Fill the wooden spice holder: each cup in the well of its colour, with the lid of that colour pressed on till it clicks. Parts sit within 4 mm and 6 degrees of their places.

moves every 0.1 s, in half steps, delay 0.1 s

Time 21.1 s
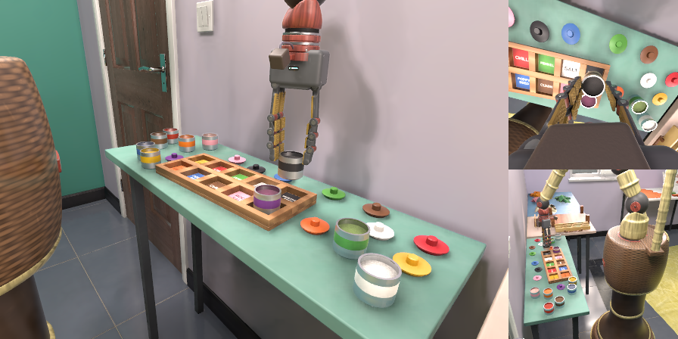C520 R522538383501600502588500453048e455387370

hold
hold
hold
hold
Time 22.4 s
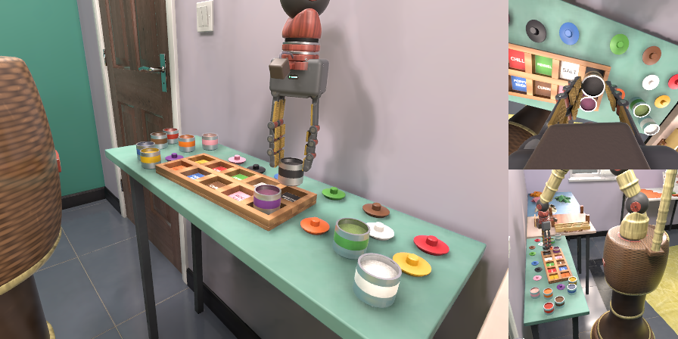C520 R522543383501600502588500453048e457391371

R498526500
R496518500
R496512500
R498504500
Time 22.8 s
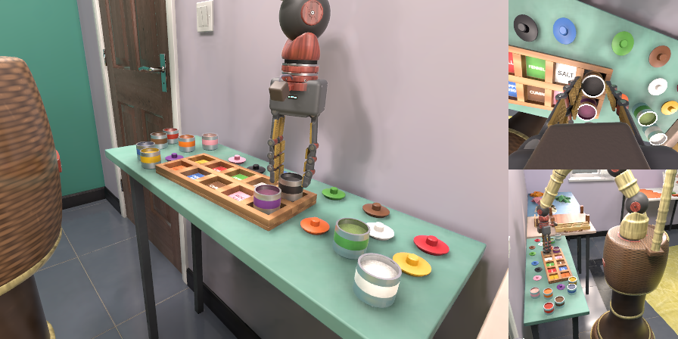C520 R522550383501600502588500453048e460396371

hold
R498498502
hold
R496498500500500500510
R496498500500500500509
hold
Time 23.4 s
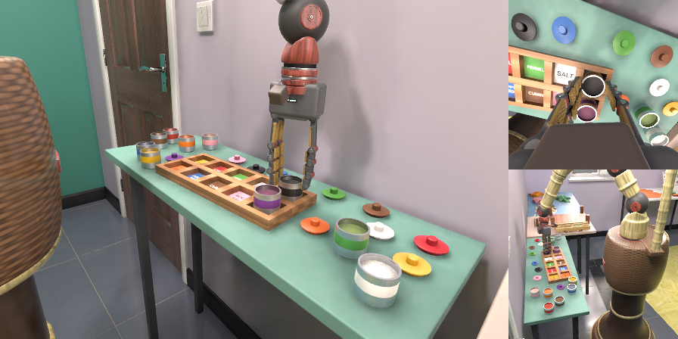C520 R522551383501600502588500453048e461396372

hold
hold
hold
R498494500
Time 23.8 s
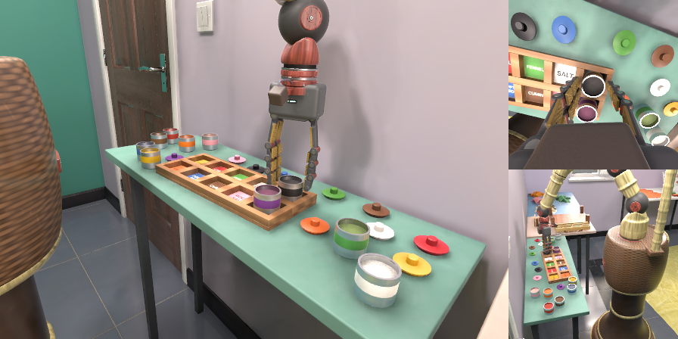C520 R522551383501600502588500453057e461396371

R498482502
R498468500
R498450496
R499444488
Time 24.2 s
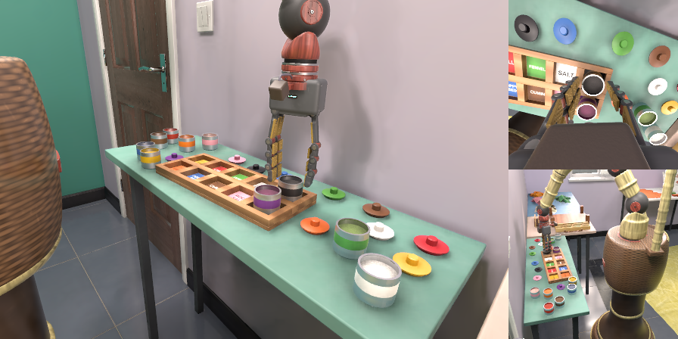C520 R522548383501600502588500453057e459394371

R510456465
R517478439
R525492418
R529496407
